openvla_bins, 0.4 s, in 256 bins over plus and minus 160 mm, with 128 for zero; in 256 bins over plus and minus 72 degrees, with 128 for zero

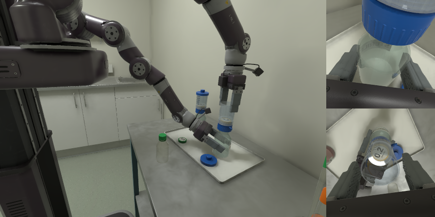R 256 -11 593, 0 95 32, 11 32 -94, 73. L 255 154 649, 78 56 -27, -48 28 -83, 70. Base. Camera 406, 1 -95 -33

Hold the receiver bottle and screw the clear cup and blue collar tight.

128 128 128 128 120 125 133 128 128 128 128 128 128 157 128 128 128
